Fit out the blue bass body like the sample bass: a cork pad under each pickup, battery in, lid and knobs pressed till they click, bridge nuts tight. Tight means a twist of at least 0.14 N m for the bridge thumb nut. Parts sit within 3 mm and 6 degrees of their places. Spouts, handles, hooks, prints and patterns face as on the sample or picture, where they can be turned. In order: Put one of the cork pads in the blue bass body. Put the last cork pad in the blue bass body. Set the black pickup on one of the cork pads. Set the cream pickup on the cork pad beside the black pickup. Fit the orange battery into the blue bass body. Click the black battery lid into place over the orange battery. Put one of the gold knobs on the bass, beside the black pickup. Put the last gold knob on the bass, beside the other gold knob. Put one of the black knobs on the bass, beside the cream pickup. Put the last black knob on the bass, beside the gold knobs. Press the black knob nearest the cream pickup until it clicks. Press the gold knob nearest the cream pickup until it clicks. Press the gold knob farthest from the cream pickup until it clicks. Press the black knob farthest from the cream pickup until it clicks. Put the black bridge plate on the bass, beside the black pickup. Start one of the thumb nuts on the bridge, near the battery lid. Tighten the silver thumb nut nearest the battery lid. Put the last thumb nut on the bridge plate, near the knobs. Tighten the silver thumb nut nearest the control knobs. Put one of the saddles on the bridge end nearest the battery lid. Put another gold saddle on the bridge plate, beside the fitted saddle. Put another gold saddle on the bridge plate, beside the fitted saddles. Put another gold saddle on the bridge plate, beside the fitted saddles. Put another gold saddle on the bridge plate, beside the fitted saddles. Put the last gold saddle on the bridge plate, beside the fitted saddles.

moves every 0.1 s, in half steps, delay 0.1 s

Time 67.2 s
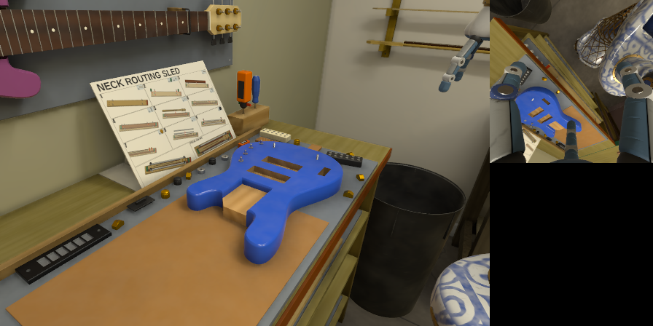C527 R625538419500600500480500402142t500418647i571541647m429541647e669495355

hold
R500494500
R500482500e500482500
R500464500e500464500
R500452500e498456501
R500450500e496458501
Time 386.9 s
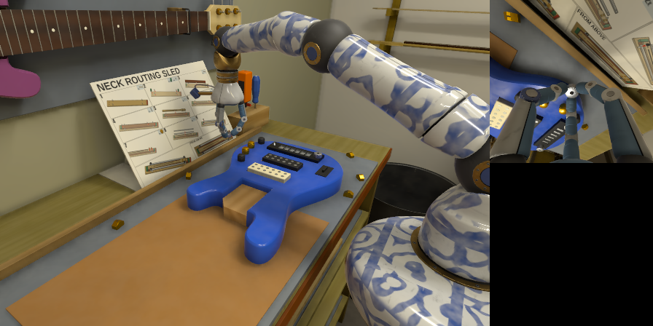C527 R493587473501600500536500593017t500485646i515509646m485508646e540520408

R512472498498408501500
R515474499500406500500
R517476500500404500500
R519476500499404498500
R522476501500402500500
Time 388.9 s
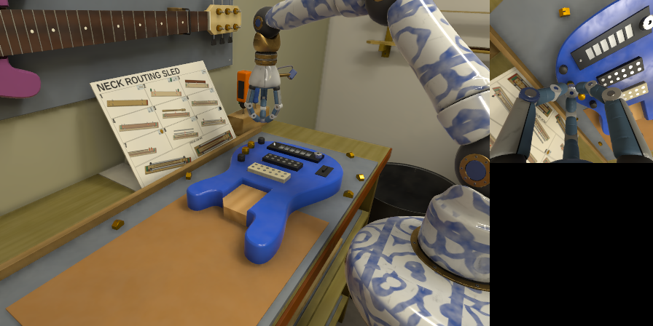C527 R518576473500600500491500400017t500484646i515508646m485508646e568498411

R525514499500434500500
R523516500500438500500
R521520499500442500500i493496497m505498498e528504513
R516524498498450501500e536514523
R513524500498468501500e534518524
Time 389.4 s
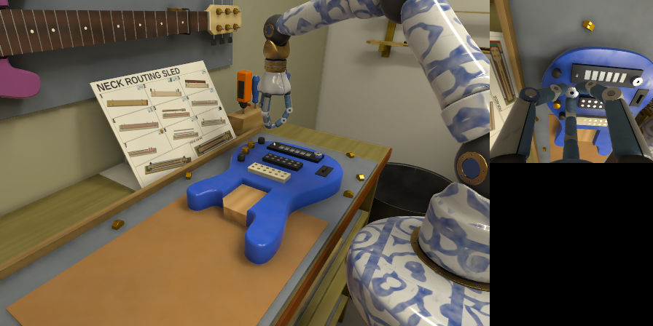C527 R525580473500600500551500414017t500485645i515508646m485507645e575497413

R509522501500486500500e523514517
R504520501
R504518499500498500500
R502512499
R500508500
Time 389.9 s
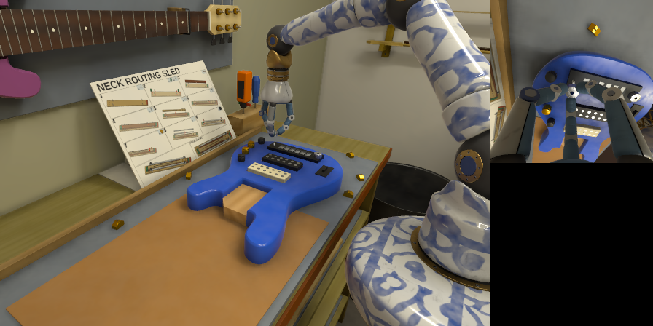C527 R527587473500600500564500423017t500485645i515508646m485508645e580501417

R500510500t500506498m506499498
R500512500
R500510500
R500508500
hold
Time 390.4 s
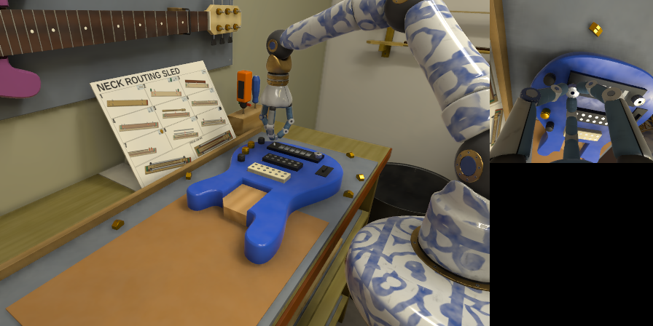C527 R527589473500600500564500423017t500486646i516509646m486509646e580502418

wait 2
R501500497
R503504497503500501500
R503506497
R502504499
R500504500
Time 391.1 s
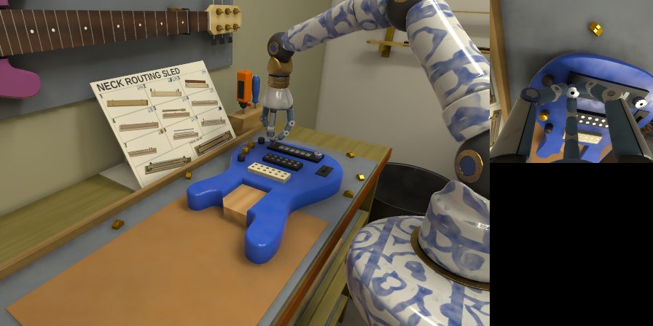C527 R527590472500600501564501423017t500486646i516509646m486509646e581501417

R500504500
R500504500
R500504500
R500504500
R500504500i491496497m505497498
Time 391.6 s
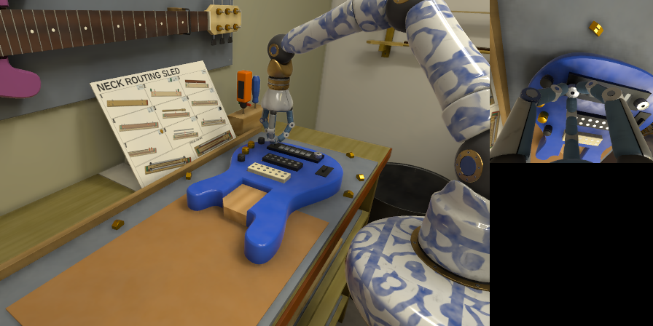C527 R527592472500600501564501423017t500486646i516509646m486509646e581502418

R500504500
R500504500
R500504500
R500504500
R500500500
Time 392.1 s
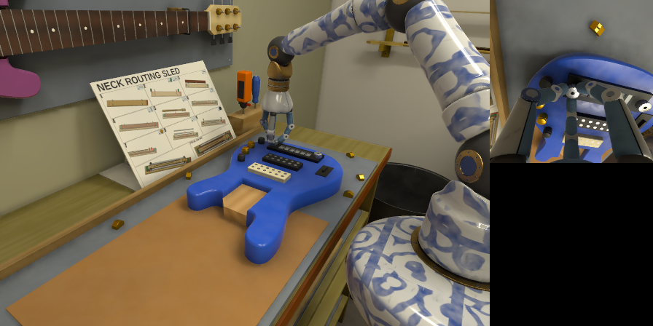C527 R527593472500600501564501423017t500486646i515509647m485509646e581502418

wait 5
R500500500500508500500
R500500500500518500500t501506497i490494494m509496496
R500500500500534500500t501506497i489493494
R500500500500552500500t501506497
R501500502501576502500t501506497
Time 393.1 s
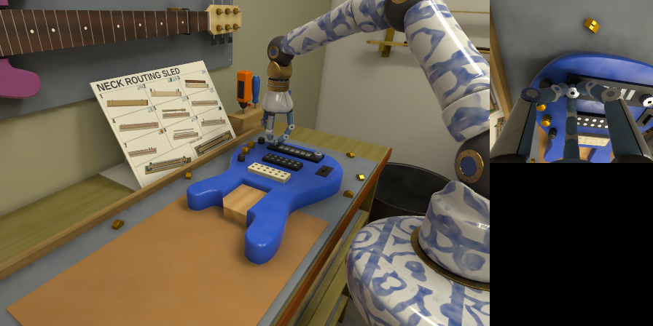C527 R527593472500600501553501415016t500486645i515509646m486509646e580501417

R501500502501598502500t501506497i489494495
R500500500500606500500
R500500500498608501500
R500500500498610501500
R500500500500608500500
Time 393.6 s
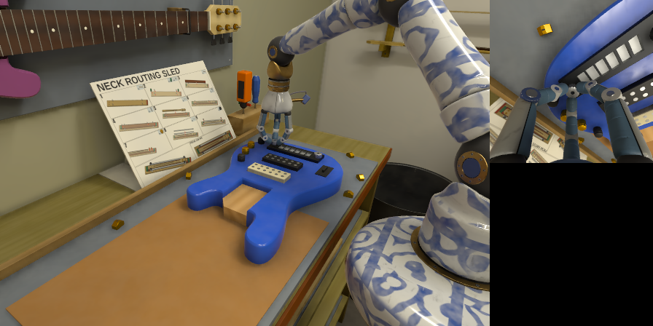C527 R528593472500600501468501405016t500486645i515508646m486509646e575499414

R500500500500606500500
R500500500501608502500
R498500501501610502500i488495494
R498500501500608500500
R498500501500608500500
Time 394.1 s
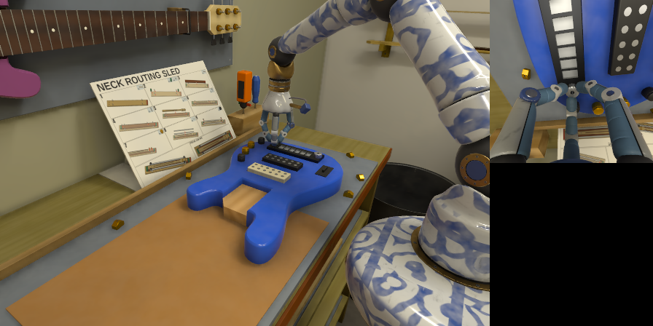C527 R528593472500600501405500468016t500485646i516508646m486508646e569497410

R499498503501608502500
R499498503501608502500
R499500503501608502500t501508497i488497495m506497497
R499500503501608502500
R499498503500608500500
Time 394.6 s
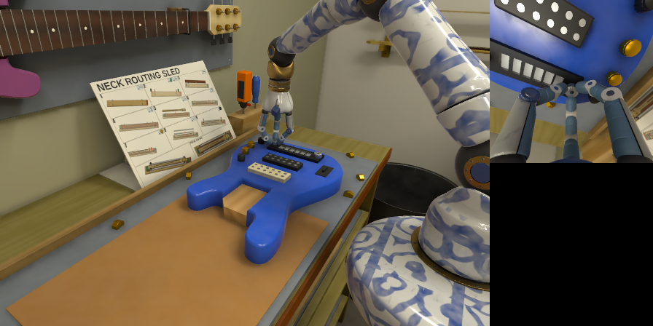C527 R528593472500600501431499572016t500484646i515507646m486507646e562496406

R499500503500608500500t501508496i488496494
R499500504501608502500
R499498504501610502500
R499498504501608502500
R501500504503608501500
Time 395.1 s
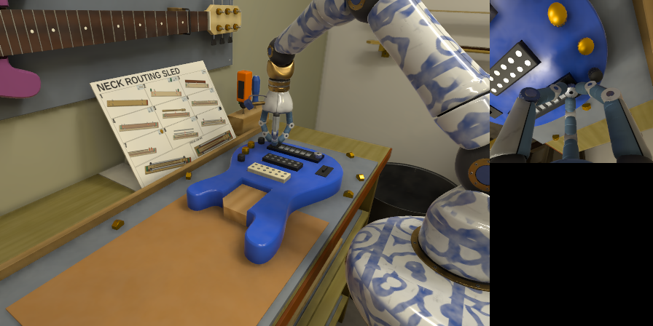C527 R527593472500600500526500597016t500484646i514508646m485507646e556497403

R501498504502610499500
R501498504500610500500t501508496i491495495m509499496
R502498506501608502500
R503498503501608502500
R503498503501608502500
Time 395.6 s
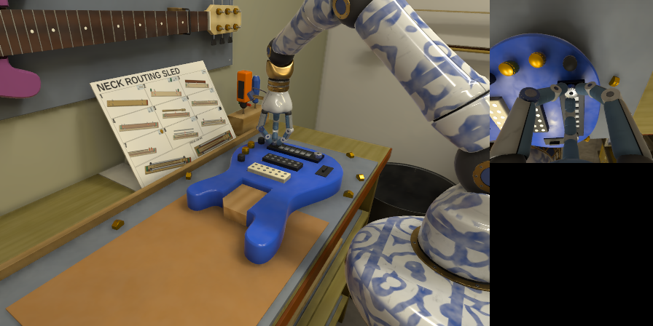C527 R527593472500600501596500528017t500484646i513509646m484507646e549499400

R503498503500608500500
R503498503500608500500i491493495m511498496
R503498503502608499500
R503498503502602499500
R503498503500564500500
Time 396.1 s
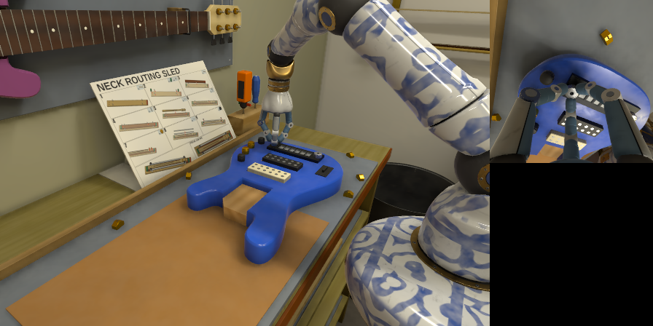C527 R527593472499600501574501433016t500485645i513509646m484508646e543502397

hold
hold
hold
R500500500500500500500
hold
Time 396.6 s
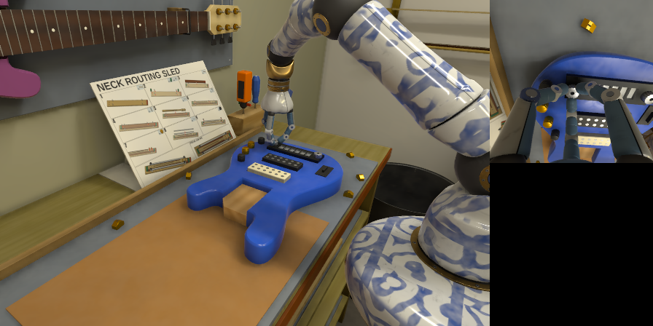C527 R527593472500600501552501415016t500486645i514509646m485509646e541504396

hold
hold
R500500500500500500500
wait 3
R503498501500496500500t500504499i493496497m507497497
R503498503500494500500t500501499i498499499m502499499
R503498503502492499500t500499500i501500500m500501500
R503498503502490499500t500499500i501500500m499501500
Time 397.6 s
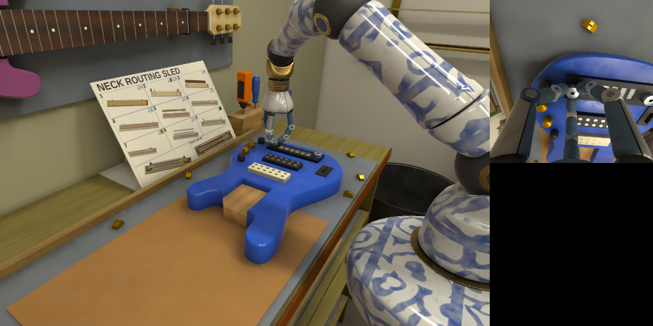C527 R527593472499600501554501416018t500485645i514510647m484510646e541503396

R503498501500482500500t500498500i502500500m499501500
R503500501499468498500t500497500i503501500m499501500
R503500501499436498500t500496500i504502500m498502499
R500500500499406498500
R500500500499394498500
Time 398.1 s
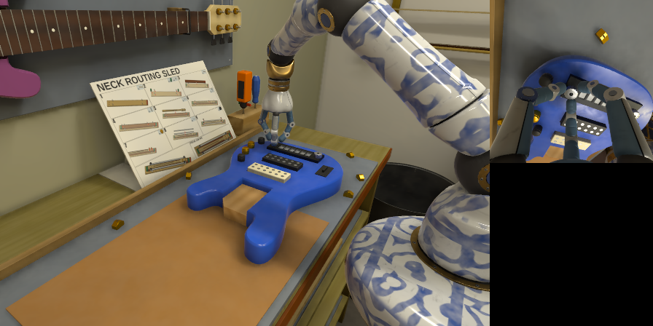C527 R527593473500600501582501443025t500481645i518511647m480511647e543502397

R500500500500392500500t500499500
R500500500500392500500t500498501
R500500500499390498500t500497501i501500500m500500501
R499498498499392498500
R499500498499392498500
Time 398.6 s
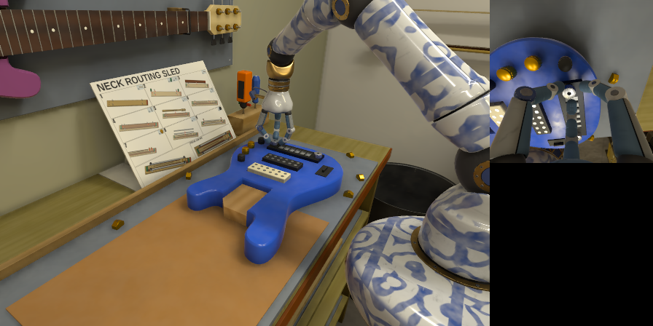C527 R527593473500600501592499540029t500479646i520511647m480512646e549499400

R500500500500392500500m500499500
R500500500500392500500
R500500500499390498500
R500500500499390498500t500499500
R500500500499392498500
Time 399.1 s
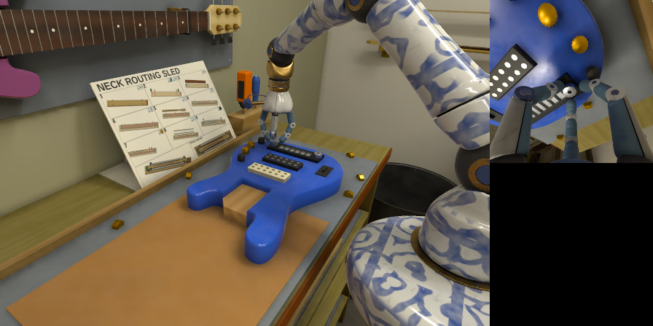C527 R527593472500600501513499599030t500478646i520511647m480512647e556497403

R500498500500392500500
R500498500500394500500
R500500500499394498500
R499500498499390498500
R499500498499392498500
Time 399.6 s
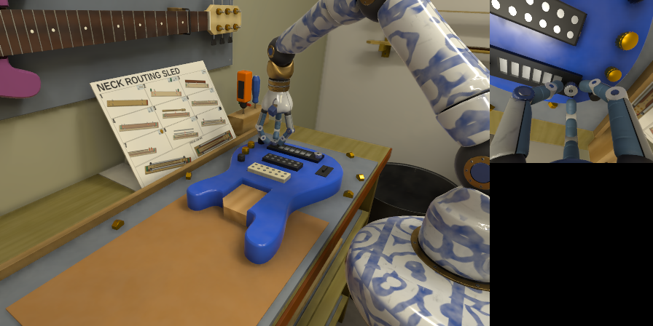C527 R528593473500600501429499571030t500477646i520511647m480511647e562497407

R500500500500392500500
R500500500500392500500
R500500500499392498500
R500500500501392497500
R500500500500392500500
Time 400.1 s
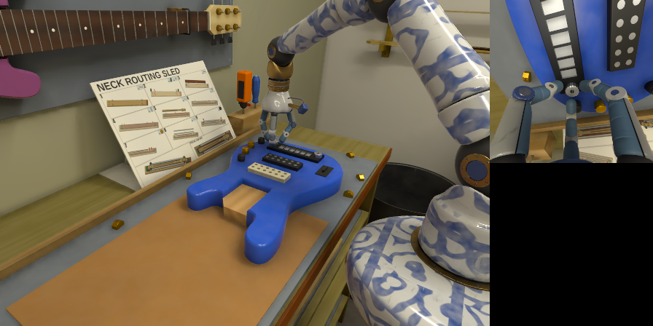C527 R527593473500600501406500466030t500477646i520511647m480511647e568497410

R499500498500392500500
R500500500500392500500
R500498500500392500500
R500498500502392499500
R499500498502392499500
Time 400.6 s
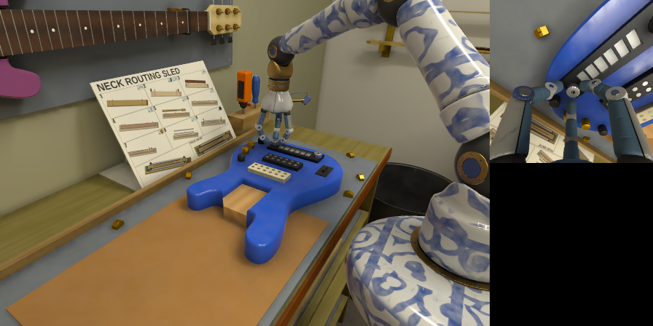C527 R527593473500600501470501405030t500477646i520511647m480511647e575499414

R499500498499392498500
R500500500499398498500
R500502500500426500500
R500504500501458502500
R500502500500482500500
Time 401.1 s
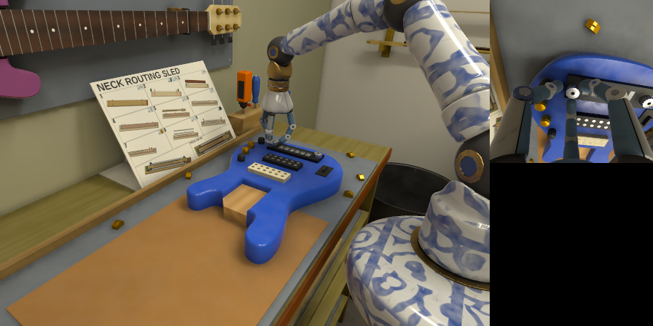C527 R527593472500600501558501418030t500477646i520511647m480511647e580502417

hold
R500500500500500500500
hold
hold
hold
R502502499e508502504
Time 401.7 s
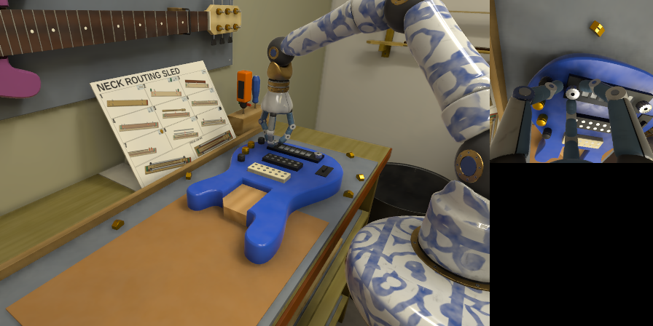C527 R527593473500600501564501423030t500477646i520511647m480511647e580502418

Re511506507
R500502500
R497502499
R499502498
R500504500
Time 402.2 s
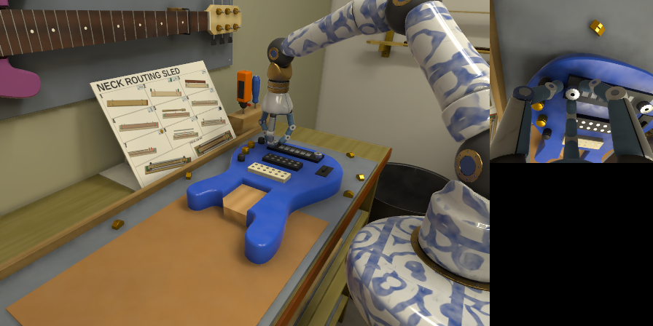C527 R527594472500600501564501423030t500477646i520511647m480511646e581503419

R500500500
hold
Rm499501500
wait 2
Rm499501501
R501500502t500503500i497499500m502499500
R501500502500502500500t500508500i492496500m507496500
R500500500500504500500t500503500i498499499m502499499
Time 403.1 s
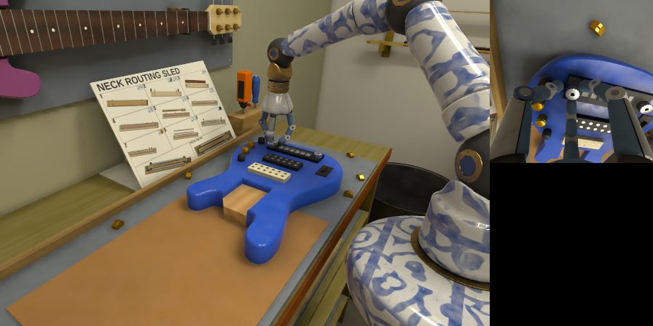C527 R527594472500600501564501423028t500478646i519511647m480511646e581503419

R500500500500506500500t500504499i494496498m506496498
R500500500500512500500t500506497i490494495m510494495
R500498500500520500500t500508497i489494495m511494495
R500498500500536500500
R500498500501568502500
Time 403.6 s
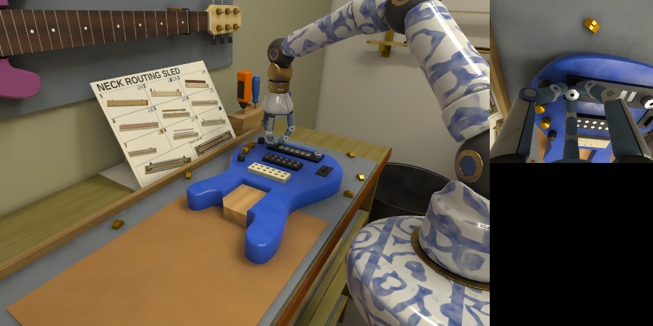C527 R528594472500600501553501415016t500485645i514507646m485509645e581503418

R500498500501596502500
R500498500500608500500i490496495m509494496
R498498501500610500500
R498498501500610500500
R498498501498610501500i489496495
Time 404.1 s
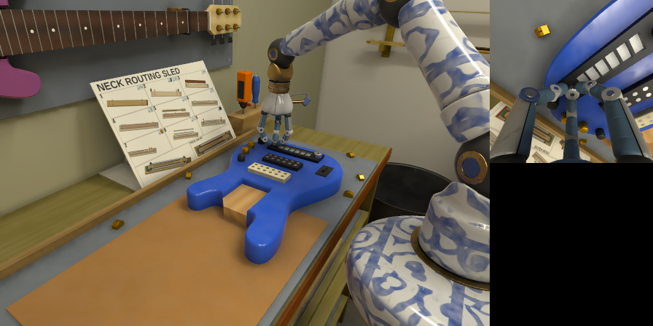C527 R528594472500600501465501406016t500485645i515507646m486509646e576500415

R498498501499610503500
R499498503501610502500
R499498503500610500500i488498495
R499498503500610500500
R499498503501610502500
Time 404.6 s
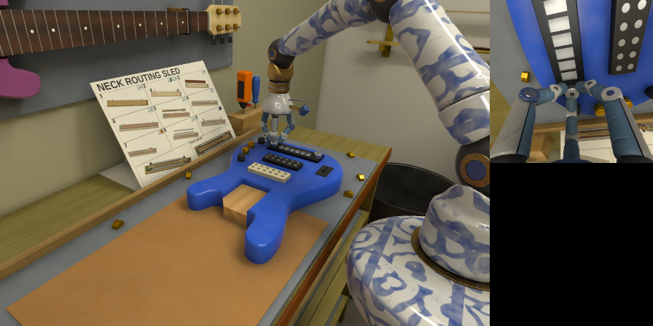C527 R528594472500600501404500473016t500484645i515507646m486508646e569498411

R499498503501610502500
R499498503500612500500
R499498504500612500500
R499498504501610502500
R501498504501610502500
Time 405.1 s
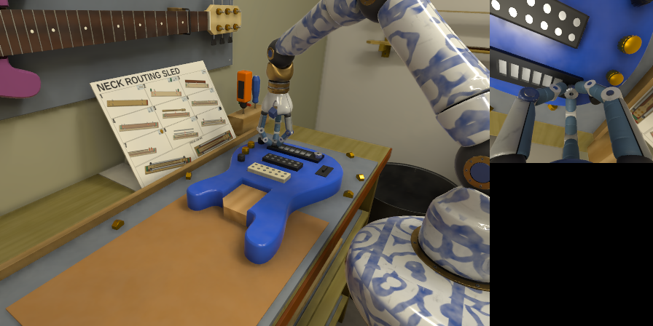C527 R528594472500600501428500570016t500483646i515506646m486507646e563497407

R501498504501612502500
R501498504501610502500
R501498504500610500500t500507497i489500496
R501498504500610500500
R501498504502610499500
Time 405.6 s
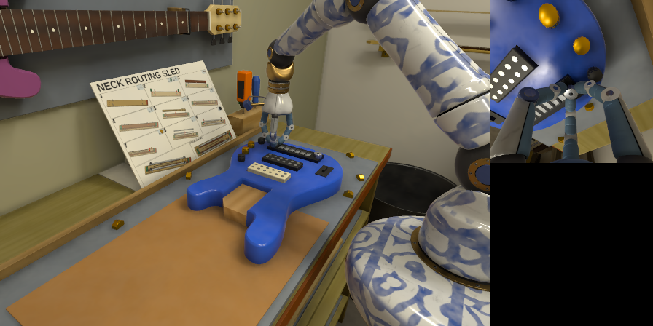C527 R527594472500600500533500594016t500483646i514506646m485507646e556498404

R503498503503610501500
R503498503501610502500
R503498503501610502500i492498496m511497495
R503498503500612500500
R503498503500610500500
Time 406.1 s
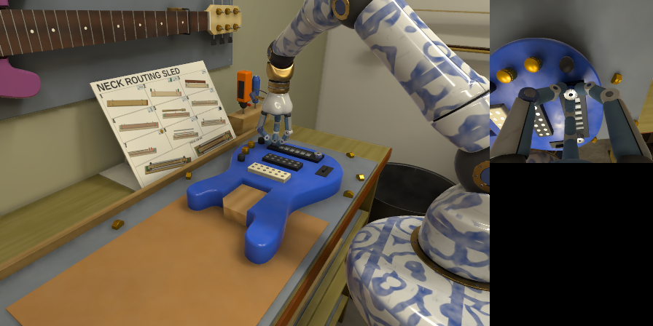C527 R527594472499600501598501519016t500484646i513507646m484507646e550499400

R503498503500610500500
R503498503500610500500t500506497
R503498503502610499500i492497496
R503498503503600501500
R503498501501560502500
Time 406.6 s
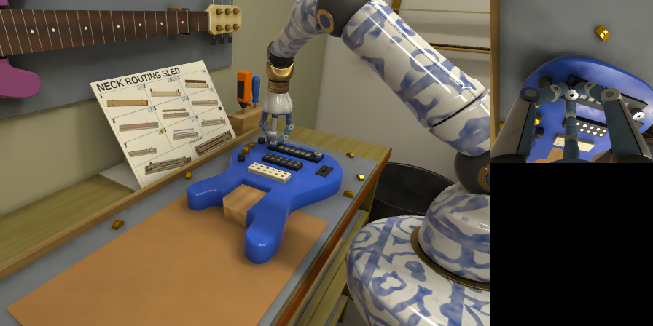C527 R527594472500600501566501425016t500485645i513508646m484509646e543503397

R503498501500520500500t500504498
hold
Rm511493494
Rt500503499i494498497m508495496
R503498501500496500500t500501500i498499499m502499499
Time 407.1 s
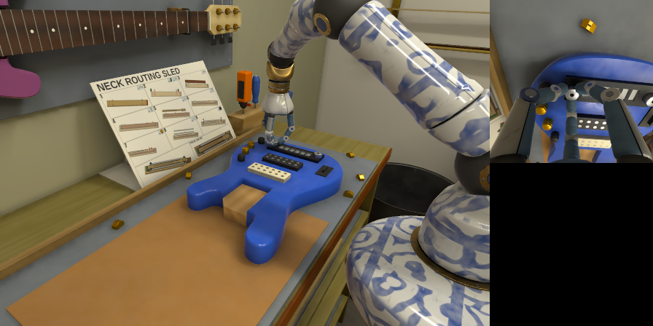C527 R527594472499600501552501415016t500485645i513508646m484509646e541503396

R503496501500494500500t500499500i501500500m500501500
R503496501499492498500t500499500i501501500m499501500
R503496501499488498500t500498500i502501500m499501500
R503496501500480500500t500497500i503502500m499501500
R503496501500464500500t500497500m498501499
